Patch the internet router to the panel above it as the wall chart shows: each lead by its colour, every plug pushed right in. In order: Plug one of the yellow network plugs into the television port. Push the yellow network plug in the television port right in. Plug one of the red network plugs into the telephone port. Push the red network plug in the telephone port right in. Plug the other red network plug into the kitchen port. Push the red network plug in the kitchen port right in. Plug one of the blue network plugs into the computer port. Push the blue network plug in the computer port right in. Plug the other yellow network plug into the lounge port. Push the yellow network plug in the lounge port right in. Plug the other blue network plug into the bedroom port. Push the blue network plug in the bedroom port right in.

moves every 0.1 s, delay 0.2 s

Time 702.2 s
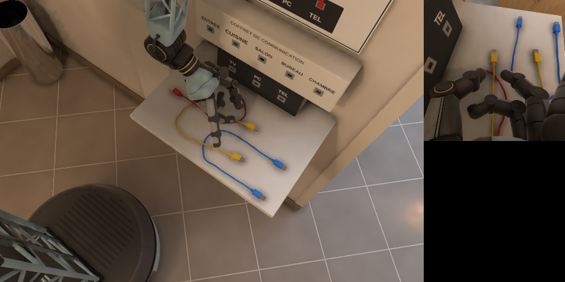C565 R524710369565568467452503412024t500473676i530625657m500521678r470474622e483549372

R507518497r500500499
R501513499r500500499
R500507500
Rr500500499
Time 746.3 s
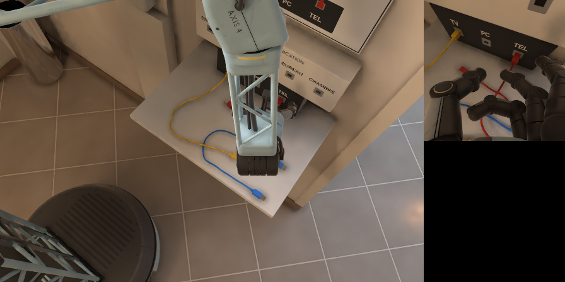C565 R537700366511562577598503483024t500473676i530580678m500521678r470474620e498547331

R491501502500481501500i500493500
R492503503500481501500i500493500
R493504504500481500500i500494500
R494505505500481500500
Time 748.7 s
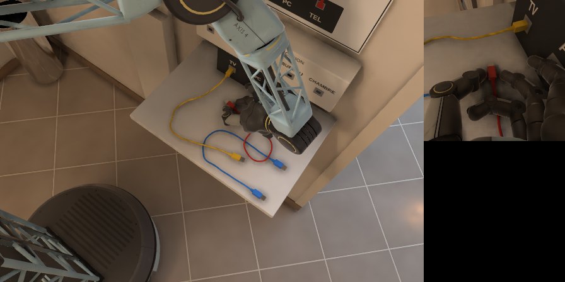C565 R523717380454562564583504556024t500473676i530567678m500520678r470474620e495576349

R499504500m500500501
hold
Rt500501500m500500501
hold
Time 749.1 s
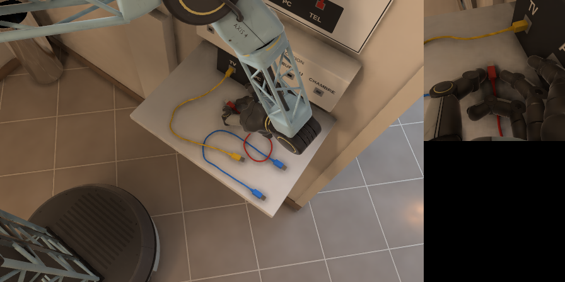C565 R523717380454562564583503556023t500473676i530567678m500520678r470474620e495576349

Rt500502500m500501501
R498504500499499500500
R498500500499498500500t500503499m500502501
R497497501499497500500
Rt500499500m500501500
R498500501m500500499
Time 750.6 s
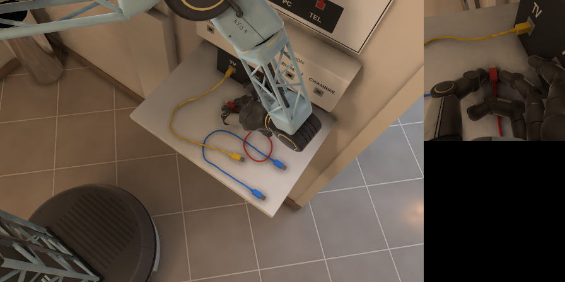C565 R522717381453562562581504558019t500475677i530567678m500517676r470475620e495575350

Rt500504500m500495498
Rt500505499m500495498
Rm500495498
Rt500505499
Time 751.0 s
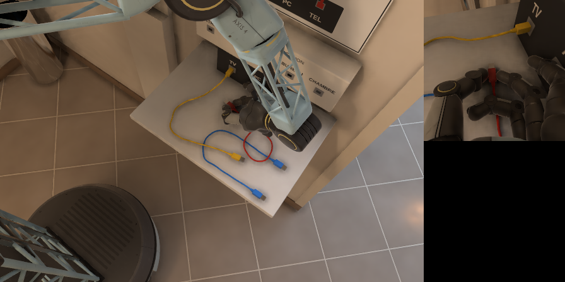C565 R522717381453562562581504558012t500477677i530567678m500513675r470474620e495575350

hold
Rt500505499
Rt500505499
hold
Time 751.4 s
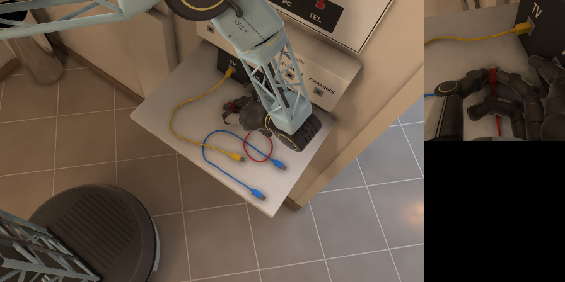C565 R522717381453562562581504558011t500479677i530567678m500513675r470474620e495575350

Rt500506499
hold
Rt500507498
Rt500508497
Rt500509497
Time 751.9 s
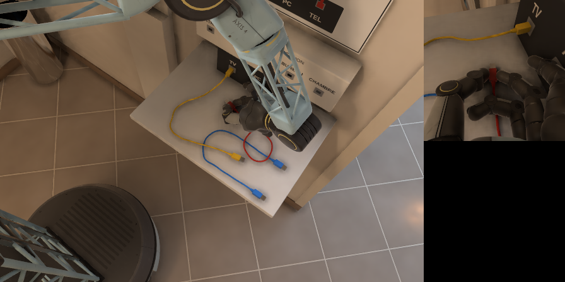C565 R522717381453562562581504558010t500480677i530567678m500513675r470475620e495575350

hold
hold
hold
hold
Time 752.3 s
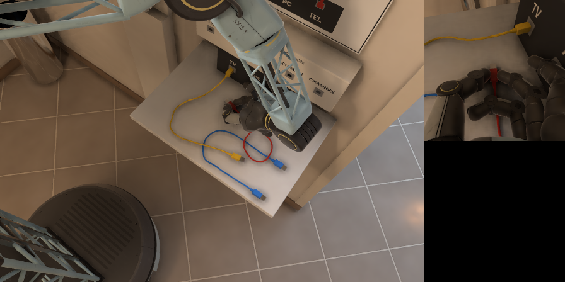C565 R522717381453562562581504558010t500481677i530567678m500515676r470475620e495575350

R499503500
R499506500e502506495
R500506500
R500505500t500504499
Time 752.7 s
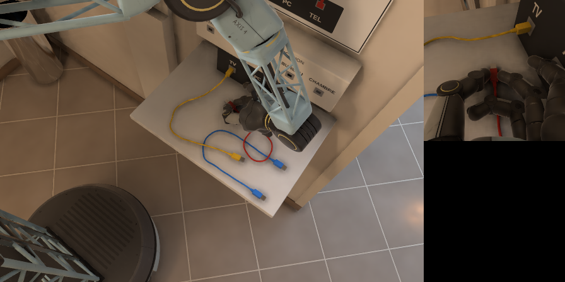C565 R522717381452562562581504558010t500482677i530567678m500515676r470475620e495576349

R499500500
R498494498
R491484489
R486477481
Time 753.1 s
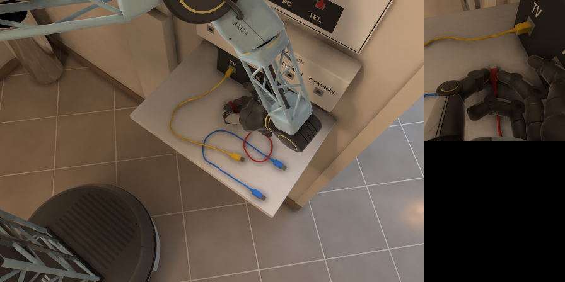C565 R522716380452562562581504558010t500481677i530567678m500515676r470475620e495574349

R489483486
R496494495
hold
hold
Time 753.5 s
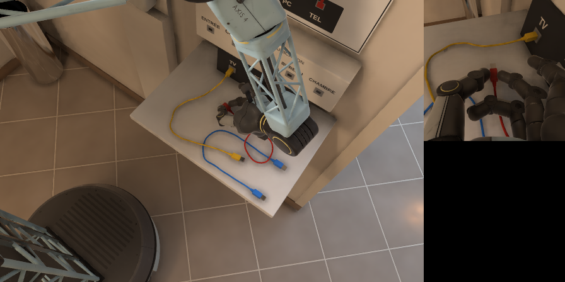C565 R518710375453563562582503558010t500481677i530567678m500515676r470475620e495566349

hold
Ri500504500
Ri500502500
Ri500505499
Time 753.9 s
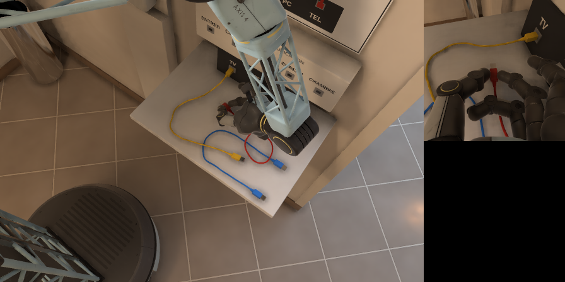C565 R518710375453562562581504558010t500481677i530567678m500515676r470475620e495566349

Ri500505499
Ri500505499
Ri500505499
Ri500505499
Ri500505499
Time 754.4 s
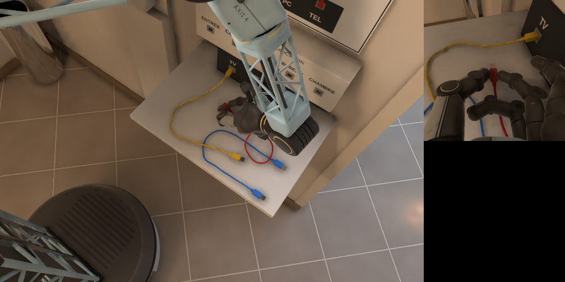C565 R518710375453562562581504558010t500481677i530574677m500515676r470475620e495566349

Ri500505499
Rt500504499i500505499
hold
hold
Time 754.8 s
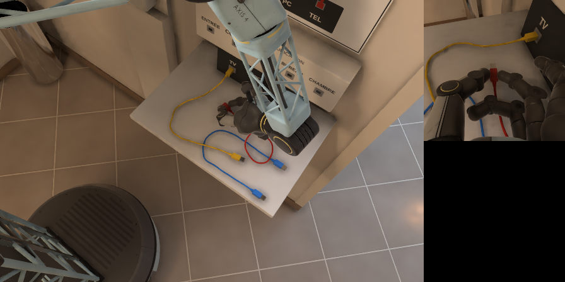C565 R518710375453562562581504558010t500481677i530579676m500515676r470475620e495566349

Ri500498502
Ri500505499
hold
hold
Ri500505499
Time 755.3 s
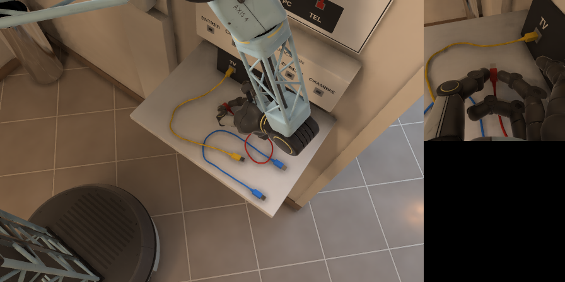C565 R518710375453562562581504558010t500480677i530582676m500514676r470475620e495566349

Ri500505499
Ri500505498
Ri500505498
Ri500505498
hold
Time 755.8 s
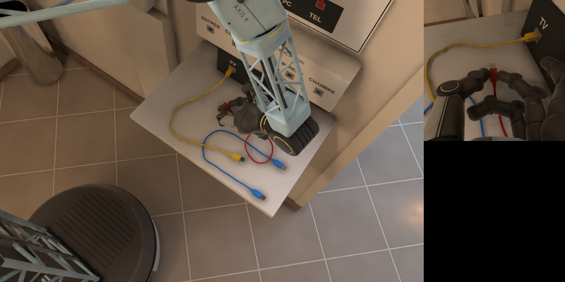C565 R518710375453562562581504558010t500480677i530591674m500514676r470475620e495566349

hold
R498494500500505500500
R497488501500510500500
R496487503500513500500
R495489506500516500500
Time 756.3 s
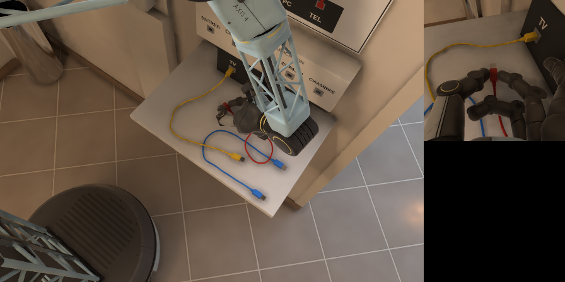C565 R517708375456562564584504554010t500480677i530594673m500514676r470475620e496562348

R495492508499518500500
R495493507499518500500
R494494508500517500500e500479491
R495494509500517500500
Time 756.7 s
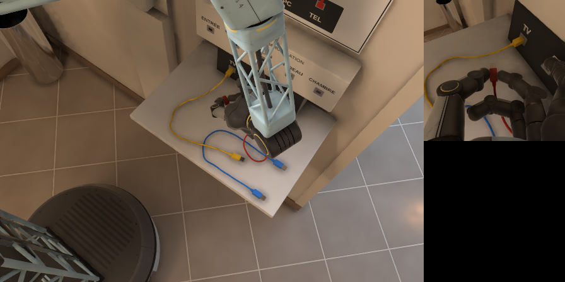C565 R516704378472563573595504532010t500480677i530594673m500514676r470475620e495552346

R495495510500518500500
R495496510499518500500
R496496510499518500500
R496495511499518500500
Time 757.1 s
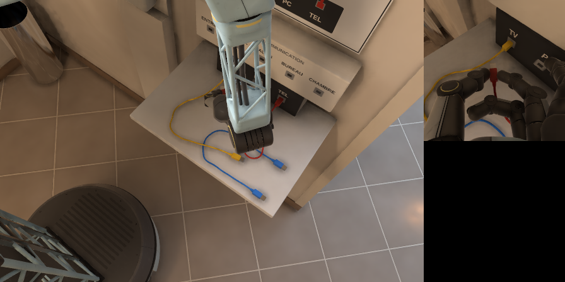C565 R514702382493563577600504506010t500480677i530594673m500514676r470475620e495545343

R496496511499518500500
R496496512500517500500
R496497512500517500500
R497497512499518500500
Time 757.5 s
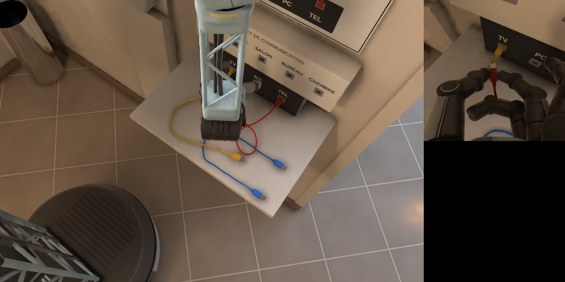C565 R514700387513564576598505479010t500480677i530594673m500514676r470475620e494541344

R497498513499518500500
R497498514500518500500
R498499515500518500500
R500499515499517500500
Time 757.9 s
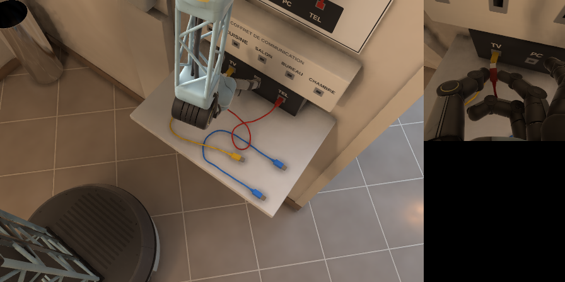C565 R513699392532565569589505455010t500480677i530594673m500514676r470475620e492539349

R501501515499516500500
R503502514500513499500
R504504511500508499500
R505505509
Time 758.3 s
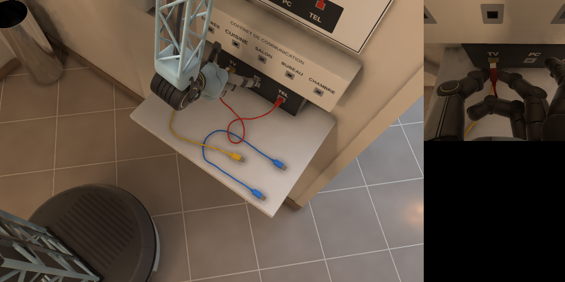C565 R513699398547565559575506434010t500480677i530594673m500514676r470475620e489539357

R503504505
hold
R500500500
hold
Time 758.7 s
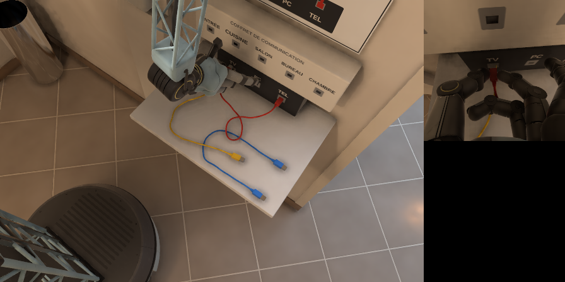C565 R515701401550565557572505431010t500480677i530594673m500514676r470475620e488541359

hold
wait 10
R501502501501500502500i500508497
R503504503501500503500
R504505504501499501500i500508496
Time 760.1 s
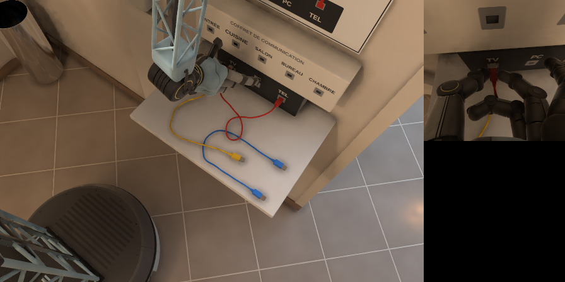C565 R515701401550565557572505431010t500480677i530594673m500514676r470475620e489541359

R503505504502499499500i500507497e501509502
R503506504504500498500i500506497
R502506504504500497500
R502505503503500498500
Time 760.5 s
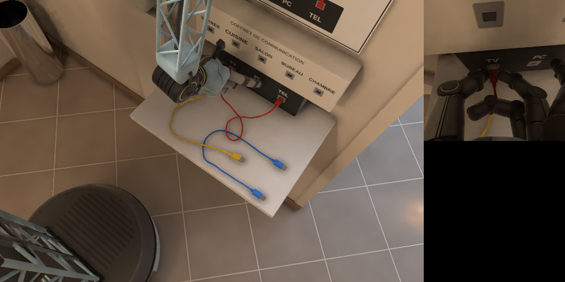C565 R516703402549564559573508432010t500481677i530604668m500514675r470475620e490544358

hold
R501502502
hold
hold
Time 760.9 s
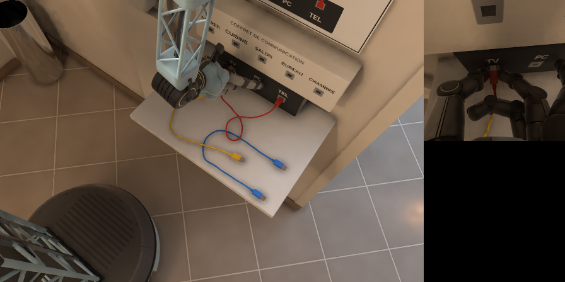C565 R517704403550561561573509432010t500481677i530607667m500515675r470475620e490547357

hold
Rt500510498i500503499
hold
Rt500511497
Rt500512496i500503499
Rt500514494i500503498
Rt500514494i500503498
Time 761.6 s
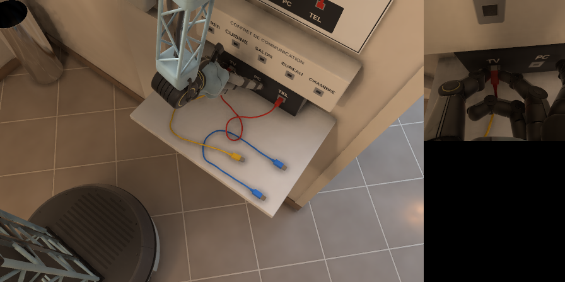C565 R517704403550561562573509432010t500483677i530611666m500516676r470475620e490547358

hold
hold
hold
R500492497
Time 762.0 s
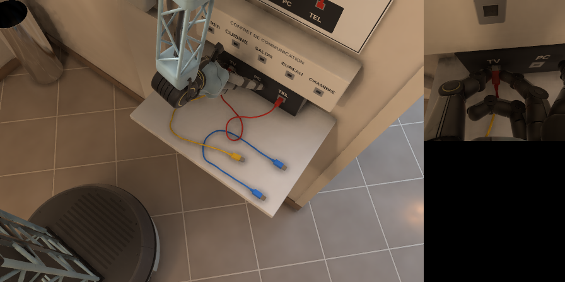C565 R517704403550561562573509432010t500485676i530613664m500518676r470475620e490547358

R498482494499500500500
R496471493497500500500
R494464493496500500500
R495461495496500500500e485454502
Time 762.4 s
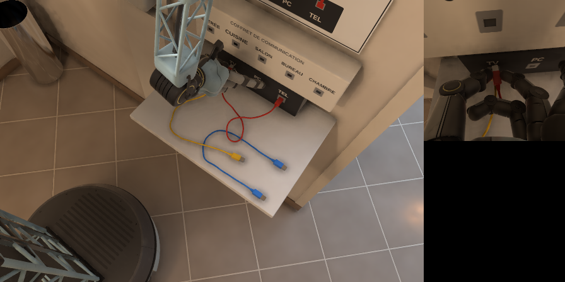C565 R516697401550562560573507432010t500486676i530613664m500520677r470475620e489539357

R498463497496501501500e482455504
R501468502496500501500e483462503
R503476505497500500500e487472501
R504486506
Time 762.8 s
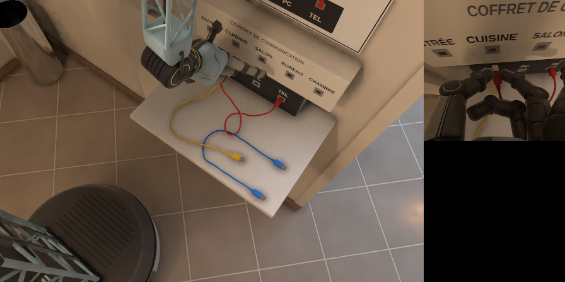C565 R515682400550566556572504431010t500486676i530613664m500520677r470475620e482521358

R504494506
hold
hold
R500499500
